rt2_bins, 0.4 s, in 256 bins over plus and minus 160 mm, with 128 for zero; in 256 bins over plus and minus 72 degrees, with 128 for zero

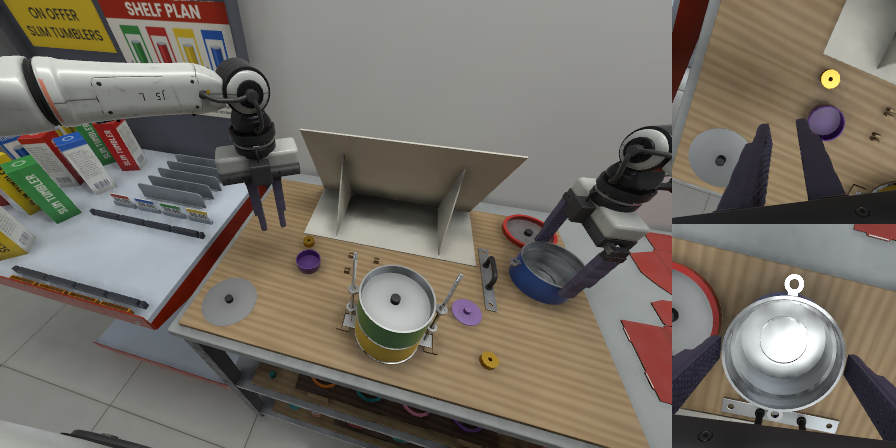R 580 -345 79, 0 0 -100, -100 -4 0, 128. L 512 231 139, 0 0 -100, 48 -88 0, 26. Base. Head 13 45. Camera 149 18 531, 69 15 -71, 22 -98 0

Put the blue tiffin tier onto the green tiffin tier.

0 128 128 119 128 128 128 0 128 128 128 128 128 128 203 128 128 128 128 128
